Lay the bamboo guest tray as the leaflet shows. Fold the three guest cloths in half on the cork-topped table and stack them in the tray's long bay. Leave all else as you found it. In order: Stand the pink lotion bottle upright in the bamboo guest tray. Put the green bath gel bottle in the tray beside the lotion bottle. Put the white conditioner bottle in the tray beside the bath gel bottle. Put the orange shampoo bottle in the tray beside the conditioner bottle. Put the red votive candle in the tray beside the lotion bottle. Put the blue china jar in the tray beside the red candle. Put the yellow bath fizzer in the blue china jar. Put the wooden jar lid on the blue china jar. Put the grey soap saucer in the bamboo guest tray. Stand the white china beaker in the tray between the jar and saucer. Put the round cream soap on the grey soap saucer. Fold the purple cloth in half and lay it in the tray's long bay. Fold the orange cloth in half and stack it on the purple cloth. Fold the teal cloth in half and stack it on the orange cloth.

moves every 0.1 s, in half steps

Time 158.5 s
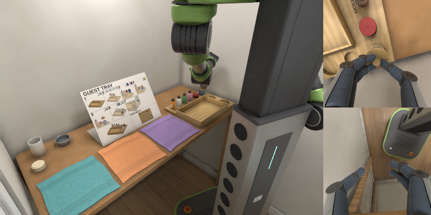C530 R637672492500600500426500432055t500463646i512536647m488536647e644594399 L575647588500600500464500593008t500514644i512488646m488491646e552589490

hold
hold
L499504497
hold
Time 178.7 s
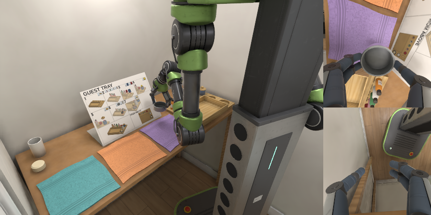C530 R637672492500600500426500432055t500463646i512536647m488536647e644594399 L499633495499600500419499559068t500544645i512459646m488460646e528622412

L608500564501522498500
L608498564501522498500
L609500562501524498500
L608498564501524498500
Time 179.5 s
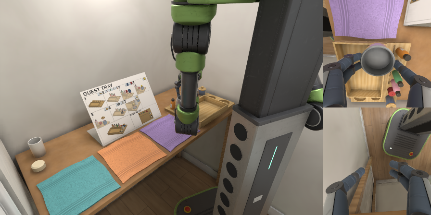C530 R637672492500600500426500432055t500463646i512536647m488536647e644594399 L535634516499600500436499577068t500544645i512459646m488460646e528623429

L609500560499518497500
L610500558499516497500
L610500558500514500500
L611502556500512500500
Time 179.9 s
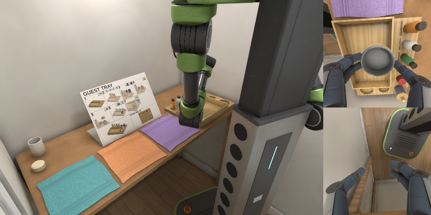C530 R637672492500600500426500432055t500463646i512536647m488536647e644594399 L553634526499600500443500582068t500544645i512459646m488460646e533621441

L612502555501510498500
L613502553501508498500
L613502553501506498500
L613502553501506498500
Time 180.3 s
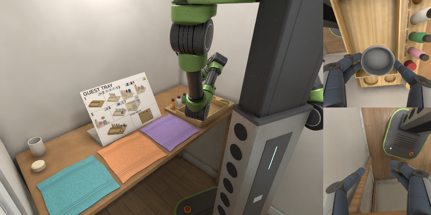C530 R637672492500600500426500432055t500463646i512536647m488536647e644594399 L571635535499600500447500585068t500544645i512459646m488460646e542617451

L611502552501506498500
L611502552
L610504551501504498500
L606504549501504498500
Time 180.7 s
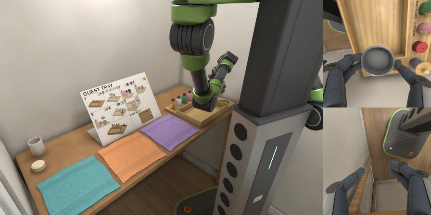C530 R637672492500600500426500432055t500463646i512536647m488536647e644594399 L590636544499600500449500586068t500544645i512459646m488460646e552611461

L599508545500504500500
L588518540500504500500
L575532534501504498500
L557546526
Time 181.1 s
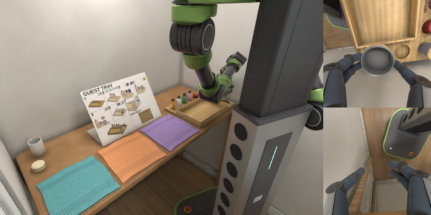C530 R638672492500600500426500433055t500463646i512536647m488536647e644594399 L604639551499600499451500587068t500544645i512459646m488460646e561603468

L541554518501502498500
L525556508
L516554505
L509550501
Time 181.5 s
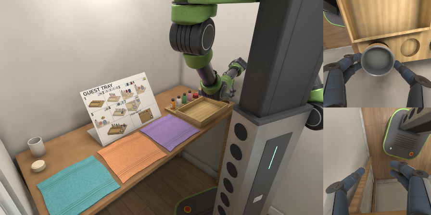C530 R637672492500600500426500432055t500463646i512536647m488536647e644594399 L609649553499600499452500588068t500544645i512459646m488460646e564600470

L504542500
L503532499
L501524498
L498514499
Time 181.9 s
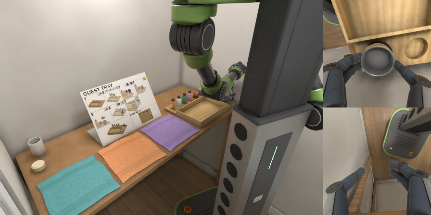C530 R637672492500600500426500432055t500463646i512536647m488536647e644594399 L610654553499600500452500588068t500544645i512459646m488460646e564600470

L498506499
hold
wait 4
L498498496
L495500497
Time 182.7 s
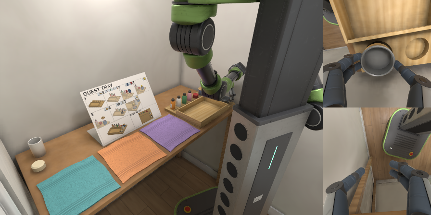C530 R637672492500600500426500432055t500463646i512536647m488536647e644594399 L609655553500600500452500588068t500544645i512459646m488460646e564600470

hold
hold
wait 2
L497498498
L494498501
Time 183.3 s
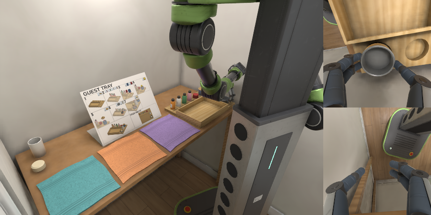C530 R638672492500600500426500432055t500463646i512536647m488536647e644594399 L609655553500600500452500588068t500544645i512459646m488460646e564601470

L494500501
L496502500
L497506498
L498508499
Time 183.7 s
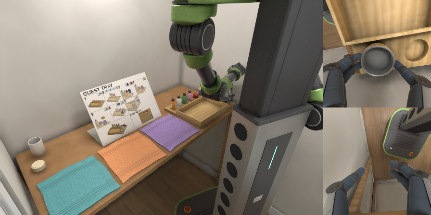C530 R637672492500600500426500432055t500463646i512536647m488536647e644594399 L608656553500600500452500588068t500544645i512459646m488460646e564601470

L498508499
L499508497
L499508497
L499510497
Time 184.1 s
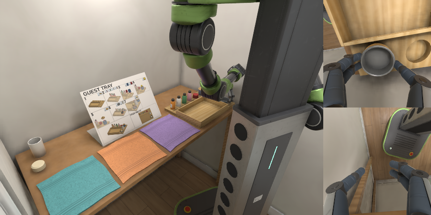C530 R637672492500600500426500432055t500463646i512536647m488536647e644594399 L608658553500600500452500588068t500544645i512459646m488460646e564601470

L498510499
L498508499
L498508499
L499508497
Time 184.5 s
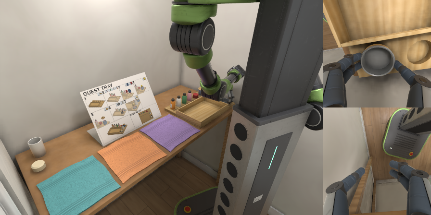C530 R637672492500600500426500432055t500463646i512536647m488536647e644594399 L608660553499600500452500588068t500544645i512459646m488460646e564601470

L499510497
L499510497
L498498499
hold
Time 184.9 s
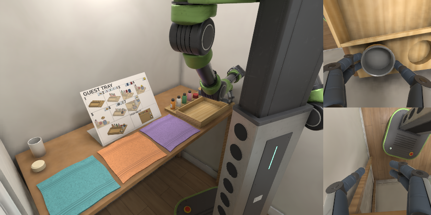C530 R637672492500600500426500432055t500463646i512536647m488536647e644594399 L608660553500600499452501588067t500545645i512460646m488461646e564600470

hold
hold
hold
hold
Lt500488500i500510499m500510500
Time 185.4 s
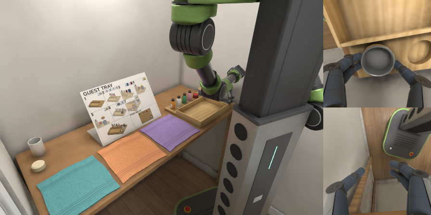C530 R637672492500600500426500432055t500463646i512536647m488536647e644594399 L608660553500600500452500588067t500545645i512459646m488461646e564601470

Lt500497500i500503500m500503500
Lt500501500i500499500m500499500
Lt500502500i500498500m500497500
Lt500503500i500496500m500496500
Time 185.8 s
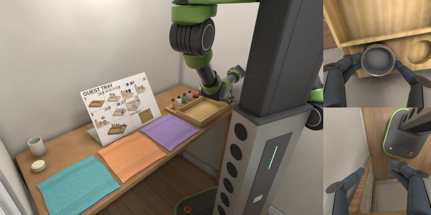C530 R637672492500600500426500432055t500463646i512536647m488536647e644594399 L608660553500600500452500588072t500547645i512458646m488459646e564601470

Lt500504500i500495500m500494500
Lt500504500i500494500m500491500
Lt500501500m500493500
Lm500497500
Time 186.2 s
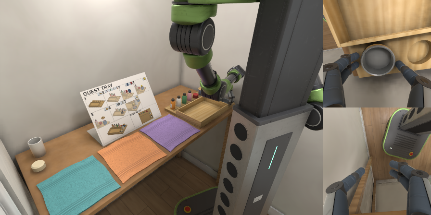C530 R637672492500600500426500432055t500463646i512536647m488536647e644594399 L608660553500600500452500588082t500550645i512452646m488451646e564601470

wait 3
L499488497
L499478497
L499464497
L498456496
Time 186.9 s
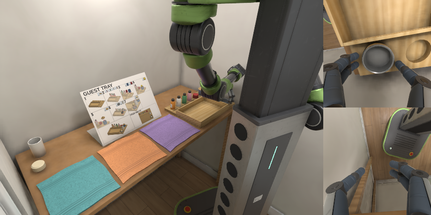C530 R637672492500600500426500432055t500463646i512536647m488536647e644594399 L608657553500600500452500588082t500550645i512452646m488451646e564601470

L499444497
L498438496
L497428498
L491422495
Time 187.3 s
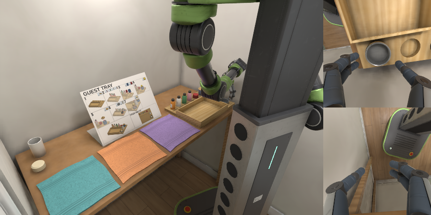C530 R637672492500600500426500432055t500463646i512536647m488536647e644594399 L608647553500600500452500588082t500550645i512452646m488451646e564601470

L475422487
L454428476500498500500
L426448464
L406466454500496500500
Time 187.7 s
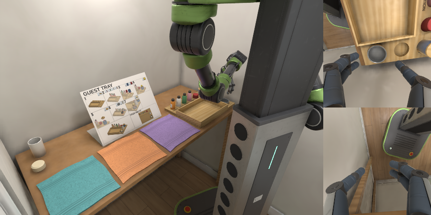C530 R638672492500600500426500432055t500463646i512536647m488536647e644594399 L602636550500600500451500587082t500550645i512452646m488451646e561603468

L391484447500496500500
L386490444500494500500
L382494444
L380494443499494502500
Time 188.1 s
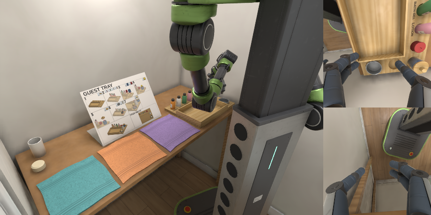C530 R637672492500600500426500432055t500463646i512536647m488536647e644594399 L584633542500600501449500586082t500550645i512452646m488451646e550612460

L380494443499494502500
L378494442499494502500
L380496440499494502500
L380496440500492500500
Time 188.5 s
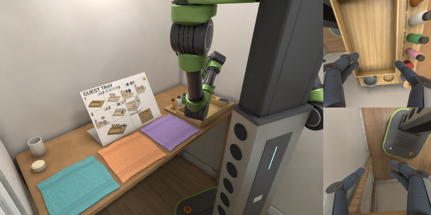C530 R637672492500600500426500433055t500463646i512536647m488536647e644594399 L567633534500600500447500585082t500550645i512452646m488451646e540618450

L382496439500490500500
L383496438500488500500
L383496438499486502500
L384498436499482502500
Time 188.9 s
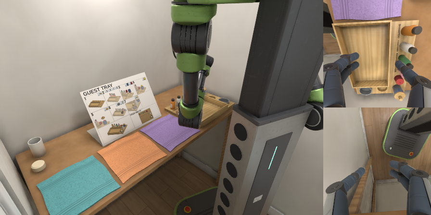C530 R637672492500600500426500432055t500463646i512536647m488536647e644594399 L545632523501600501441500581082t500550645i512452646m488451646e532621439

L384498436499480502500
L385498434499478502500
L385498434499478502500
L386500433499476502500
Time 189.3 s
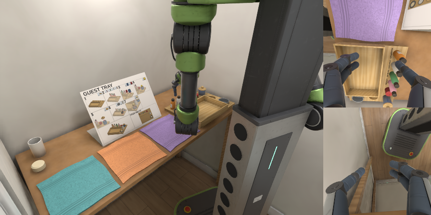C530 R637672492500600500426500432055t500463646i512536647m488536647e644594399 L526632512500600500432500573082t500550645i512452646m488451646e527623428

L386500433500476500500
L386500433500476500500
L386500433501476503500
L388500434501474503500
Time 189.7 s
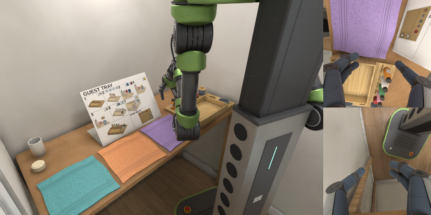C530 R637672492500600500426500432055t500463646i512536647m488536647e644594399 L508632502501600501423500563082t500550645i512452646m488451646e526623418

L388500434499474502500
L387500435499474502500
L385500434499474502500
L386500433499474502500
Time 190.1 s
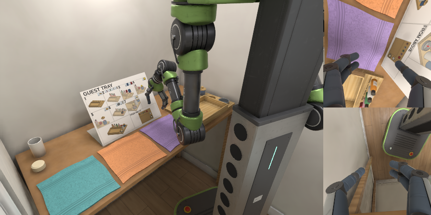C530 R637672492500600500426500432055t500463646i512536647m488536647e644594399 L489632491501600501414500551082t500550645i512452646m488451646e529622414

L387498431499474502500
L389498429499474502500
L389498429499472502500
L390498428499472502500
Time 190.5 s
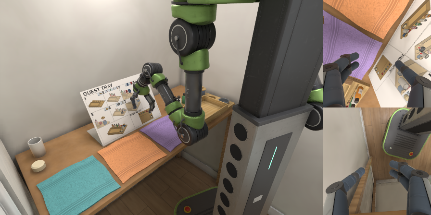C530 R637672492500600500426500432055t500463646i512536647m488536647e644594399 L471632480501600501407500538082t500550645i512452646m488451646e531622416

L392498427499470502500
L393500425499470502500
L393498425499468502500
L393498422499468502500
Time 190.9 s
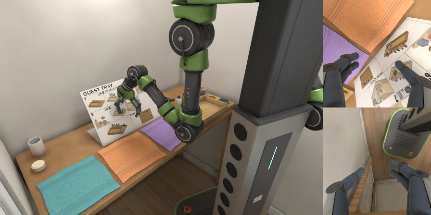C530 R637672492500600500426500432055t500463646i512536647m488536647e644594399 L453632467501600501402501522082t500550645i512452646m488451646e528623421

L394496421499468502500
L394496421499466502500
L394496421499466502500
L394496423499468502500
